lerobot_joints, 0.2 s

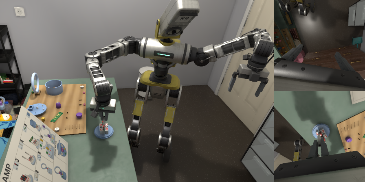R joints 87 29 -83 63 -90 104 -155, 527 -216 139, -21 -4 -98, 16 -99 0, 11. L joints -3 123 16 100 124 -95 17, 357 401 333, 0 0 -100, 0 100 0, 110. Torso joints 348. Base. Camera 1208 40 798, -82 -13 -56, -22 97 9
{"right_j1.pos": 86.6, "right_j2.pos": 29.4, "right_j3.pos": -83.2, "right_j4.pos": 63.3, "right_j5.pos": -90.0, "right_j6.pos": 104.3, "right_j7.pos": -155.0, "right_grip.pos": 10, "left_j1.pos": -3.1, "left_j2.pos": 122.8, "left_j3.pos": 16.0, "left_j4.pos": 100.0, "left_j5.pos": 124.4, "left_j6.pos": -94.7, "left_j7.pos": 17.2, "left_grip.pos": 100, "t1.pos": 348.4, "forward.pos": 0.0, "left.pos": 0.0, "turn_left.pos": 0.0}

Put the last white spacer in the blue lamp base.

{"right_j1.pos": 86.2, "right_j2.pos": 29.4, "right_j3.pos": -83.3, "right_j4.pos": 63.5, "right_j5.pos": -90.3, "right_j6.pos": 103.8, "right_j7.pos": -155.0, "right_grip.pos": 0, "left_j1.pos": -3.1, "left_j2.pos": 122.8, "left_j3.pos": 16.0, "left_j4.pos": 100.0, "left_j5.pos": 124.4, "left_j6.pos": -94.7, "left_j7.pos": 17.2, "left_grip.pos": 100, "t1.pos": 348.4, "forward.pos": -0.3, "left.pos": 0.0, "turn_left.pos": 0.0}
